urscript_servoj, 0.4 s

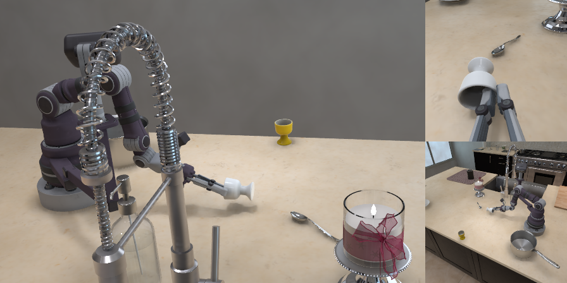R joints 55 65 -2 110 -20 -61 146, 258 -301 59, 64 -67 -37, -63 -74 23, 4. Camera -255 -1300 671, 41 82 -40, 87 -48 -9
servoj([0.9559, 1.1282, -0.0269, 1.9224, -0.3416, -1.0708, 2.5505])
rq_move(245)

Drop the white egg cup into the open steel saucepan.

servoj([0.7986, 1.1130, -0.0411, 1.5742, -0.0022, -0.7413, 2.3135])
rq_move(255)
